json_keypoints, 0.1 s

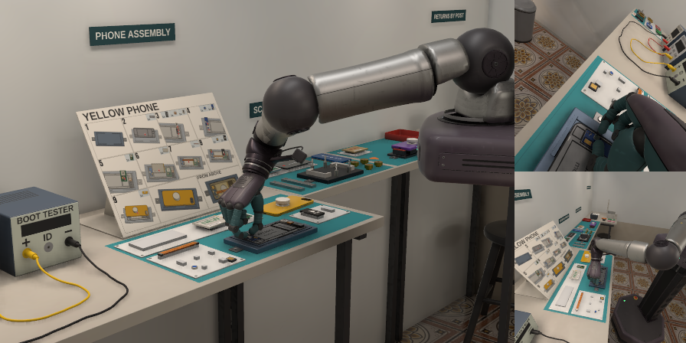R 513 -37 13, -7 3 -100, 42 91 0, 4, tips 18 32 106, 19 57 107, 7 44 64, -10 41 58, -22 41 52. Camera 58 1382 525, 28 -93 -24, -96 -29 0
{"arm": {"points": [520.7, -39.6, 132.6, 507.9, -47.3, 12.9, 517.8, -25.7, 12.8], "thumb": [17.7, 32.0, 106.3], "index": [19.2, 57.0, 107.4], "middle": [6.6, 44.5, 64.3], "ring": [-10.2, 41.1, 57.6], "little": [-21.8, 41.4, 51.8]}}

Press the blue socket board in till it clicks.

{"arm": {"points": [518.6, -42.2, 142.5, 504.8, -47.5, 22.9, 518.6, -29.7, 22.6], "thumb": [17.7, 34.1, 106.3], "index": [18.7, 58.4, 107.4], "middle": [6.6, 44.0, 69.9], "ring": [-10.2, 40.1, 61.6], "little": [-20.7, 39.4, 54.8]}}
